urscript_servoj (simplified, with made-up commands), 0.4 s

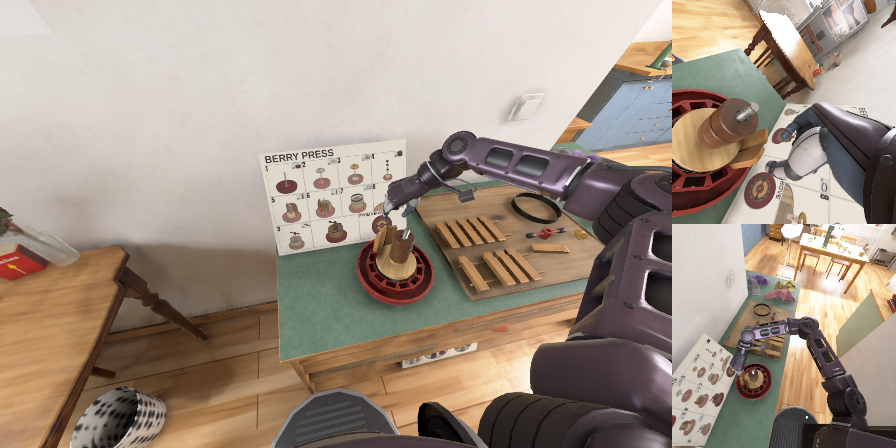R joints 102 62 -110 89 131 -60 -82, 496 -242 975, 16 2 -99, -2 100 2, 23, tips 13 15 104, 12 64 105, 5 37 62, -8 34 54, -18 33 49. Torso joints 659. Base. Camera 129 -18 1380, 67 -13 -74, -19 -98 0
servoj([1.7729, 1.0880, -1.9249, 1.5503, 2.2928, -1.0532, -1.4243])
rq_move(184)
set_thumb([0.013, 0.015, 0.104])
set_index([0.012, 0.064, 0.105])
set_middle([0.005, 0.037, 0.062])
set_ring([-0.008, 0.034, 0.054])
set_little([-0.018, 0.033, 0.049])
set_torso([0.659])
set_base([0.000, 0.000, 0.0000])

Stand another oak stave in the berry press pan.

servoj([1.7673, 1.0917, -1.9230, 1.5406, 2.2996, -1.0587, -1.4383])
rq_move(182)
set_ring([-0.008, 0.034, 0.056])
set_little([-0.017, 0.033, 0.050])
set_base([0.000, -0.015, 0.0001])
